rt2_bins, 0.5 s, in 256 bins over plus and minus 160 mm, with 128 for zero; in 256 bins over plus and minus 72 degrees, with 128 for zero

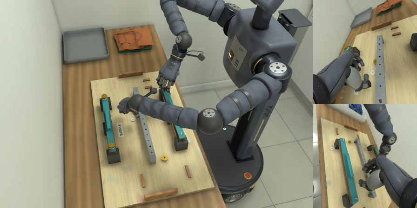R 426 2 200, 5 -8 -100, 71 71 -2, 30, tips 15 24 124, 21 69 125, 4 69 126, -13 70 121, -28 72 109. L 614 25 84, -12 -7 -99, -46 89 0, 16, tips 17 -25 106, 17 -69 108, 7 -44 75, -10 -40 66, -22 -39 60. Base. Camera 721 911 1143, -16 -65 -75, -97 23 1

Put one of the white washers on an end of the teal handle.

0 128 128 128 128 128 128 175 128 128 128 128 128 128 128 128 128 128 128 128 128 128 128 133 123 94 127 128 120 213 128 128 128 128 128 128 128 128 128 128 128 128 128 128 128 128 128 128
